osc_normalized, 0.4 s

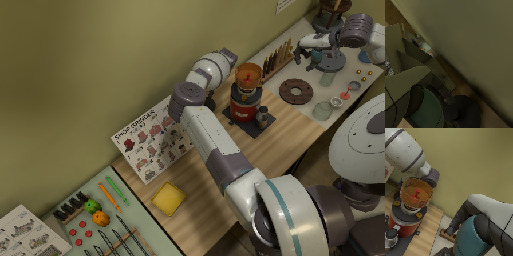R 666 -173 369, 2 1 -100, 90 43 2, 15, tips 22 33 153, 23 83 155, 9 54 93. L 842 211 73, 0 -1 -100, 34 -94 1, 33, tips 21 -31 153, 33 -85 155, 9 -85 154. Base. Camera -42 380 1208, 53 -4 -85, -22 -97 -9

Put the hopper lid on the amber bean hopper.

[0.000, 0.000, 0.000, 0.000, 0.000, 0.000, 0.74, 0.000, 0.000, 0.000, 0.000, 0.000, 0.000, 0.000, 0.000, 0.000, -0.005, 0.023, -0.044, 0.000, 0.000, 0.000, 0.43, 0.000, 0.000, 0.000, 0.000, 0.000, 0.000, 0.000, 0.000, 0.000, 0.000, 0.000, 0.000]
